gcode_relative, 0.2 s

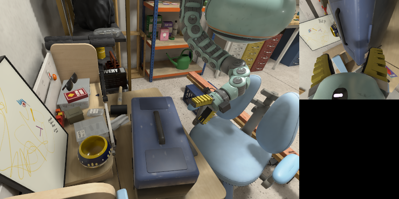R 47 400 240, 57 67 -47, -41 -27 -87, 76. Camera 41 879 649, 31 -71 -63, -90 -44 6

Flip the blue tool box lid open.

G91 G1 X-0.3 Y-0.1 Z-20.5 A0.0 B0.0 C0.0 S75.0
